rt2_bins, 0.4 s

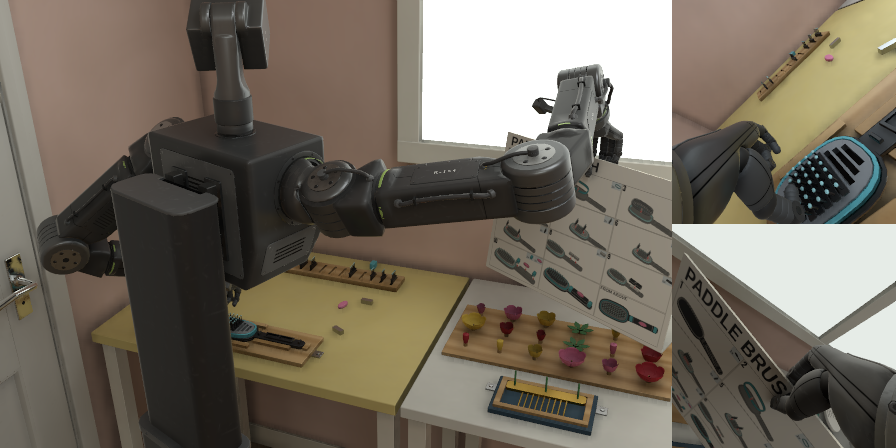R 557 -403 1283, 0 0 -100, 100 0 0, 0, tips 12 30 105, 16 42 105, 4 41 103, -11 38 102, -23 41 92. L 239 328 848, -1 0 -100, -94 -33 1, 28, tips 12 -12 90, 13 -68 91, 5 -37 63, -9 -34 56, -18 -33 50. Base. Camera -708 -957 1758, 66 64 -40, 68 -73 -4

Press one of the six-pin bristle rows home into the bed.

0 129 129 128 128 128 128 255 128 128 128 128 128 128 128 128 128 128 128 128 128 128 128 129 127 139 129 128 128 162 128 128 128 128 128 128 128 128 128 128 128 128 128 128 128 128 128 128
